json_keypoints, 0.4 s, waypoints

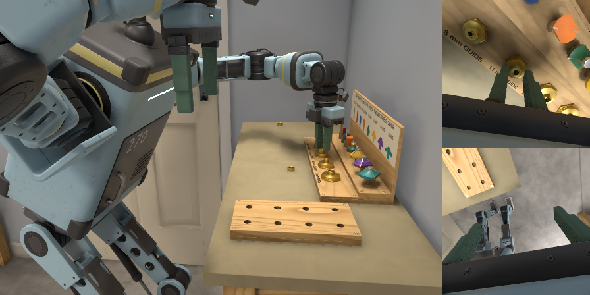R 348 -275 301, 1 -1 -100, 0 -100 1, 110. L 545 252 51, 0 0 -100, 62 -79 0, 23. Base. Camera 509 -751 396, -25 91 -33, 97 25 -4
{"right": {"points": [347.7, -273.9, 420.9, 348.4, -209.6, 300.6, 348.5, -339.6, 301.3]}, "left": {"points": [545.1, 252.3, 171.5, 558.8, 235.4, 51.5, 532.1, 269.5, 51.5]}, "base": [0.0, 0.0, 0.000]}

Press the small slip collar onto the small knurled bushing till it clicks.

{"right": {"points": [347.8, -274.0, 420.8, 348.5, -209.7, 300.4, 348.6, -339.7, 301.1]}, "left": {"points": [545.9, 251.7, 178.6, 559.6, 234.8, 58.6, 532.9, 268.9, 58.6]}}
